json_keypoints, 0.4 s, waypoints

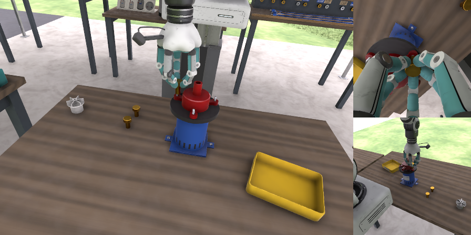R 525 31 199, 2 6 -100, -93 36 0, 21, tips 0 -17 146, 17 -7 146, 13 14 146, -9 16 147, -17 -3 146. Base. Camera 1047 107 475, -79 -11 -60, -19 98 7
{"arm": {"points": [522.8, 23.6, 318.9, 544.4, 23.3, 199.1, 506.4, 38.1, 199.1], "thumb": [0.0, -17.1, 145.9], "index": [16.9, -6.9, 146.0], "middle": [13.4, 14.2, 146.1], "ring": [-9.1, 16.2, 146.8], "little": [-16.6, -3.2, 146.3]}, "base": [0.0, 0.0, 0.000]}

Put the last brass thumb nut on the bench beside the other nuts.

{"arm": {"points": [522.5, 23.7, 334.7, 537.2, 26.5, 214.9, 512.9, 36.1, 215.1], "thumb": [0.0, 0.6, 135.2], "index": [-8.0, 1.5, 129.1], "middle": [-6.4, -4.9, 129.1], "ring": [7.1, -7.7, 127.8], "little": [8.3, 2.1, 129.2]}, "base": [0.0, -0.1, 0.000]}
